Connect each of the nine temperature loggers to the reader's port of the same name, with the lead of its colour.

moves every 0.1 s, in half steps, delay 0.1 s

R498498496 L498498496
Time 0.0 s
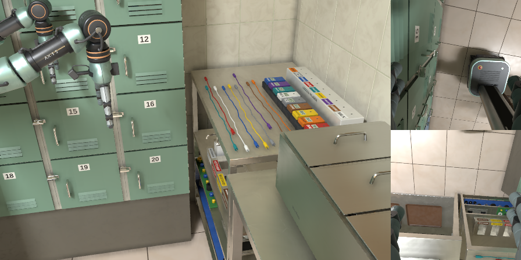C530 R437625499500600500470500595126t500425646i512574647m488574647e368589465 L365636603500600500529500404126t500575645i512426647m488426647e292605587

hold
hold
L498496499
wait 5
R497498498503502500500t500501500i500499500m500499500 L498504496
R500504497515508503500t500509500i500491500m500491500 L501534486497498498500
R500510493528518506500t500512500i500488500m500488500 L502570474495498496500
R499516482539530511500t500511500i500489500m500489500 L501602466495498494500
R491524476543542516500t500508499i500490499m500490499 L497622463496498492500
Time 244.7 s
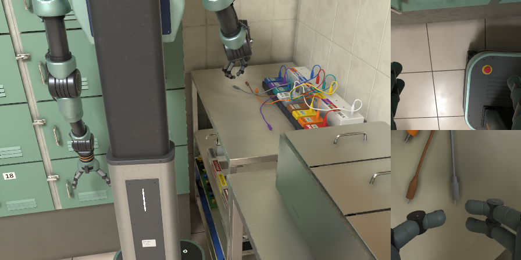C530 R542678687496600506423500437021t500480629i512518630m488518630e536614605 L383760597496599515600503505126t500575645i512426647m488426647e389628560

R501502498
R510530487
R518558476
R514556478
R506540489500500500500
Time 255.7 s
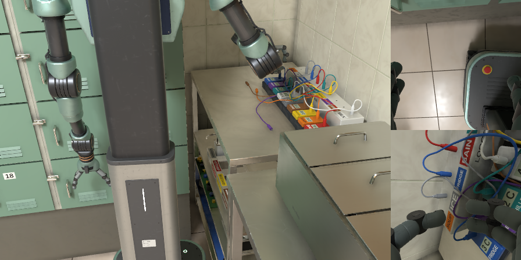C530 R589654655577561517445578470022t500480629i512519631m488519631e554616567 L383760597496599515600503505126t500575645i512426647m488426647e389628560

R454526458548572536500
R455524460543574532500
R456524462542576531500
R459524465539578529500
R459524468537580527500
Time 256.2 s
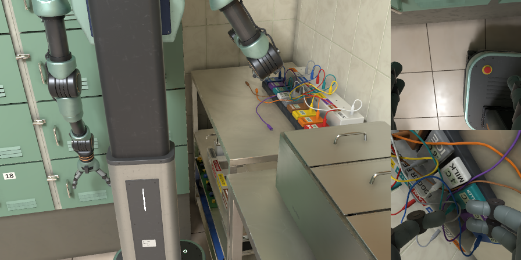C530 R576661644560580502428552546022t500480629i512519631m488519631e555615565 L383760597496599515600503505126t500575645i512426647m488426647e389628560

R461522469535580523500
R463520470533584522500
R465520474530586520500
R467520478527586520500
R469520477526586519500
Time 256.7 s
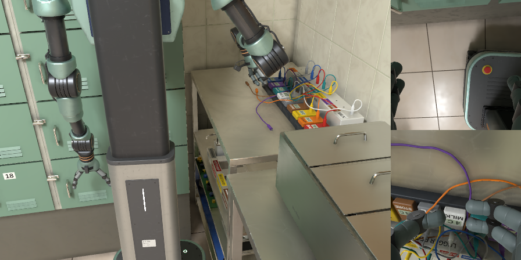C530 R565668636537592492480517597022t500480629i512519631m488519631e558612563 L383760597496599515600503505126t500575645i512426647m488426647e389628560

R472520477523588517500
R473520480521588515500
R474520481520592517500
R479518482515588516500
R482514484512578514500
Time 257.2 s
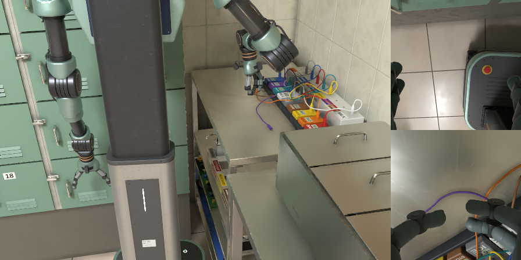C530 R557674631514599491557500582022t500480629i512519631m488519631e565606559 L383760597496599515600503505126t500575645i512426647m488426647e389628560

R484510488509564512500
R489506492504538508500
R495502496500514503500
R498498499
hold
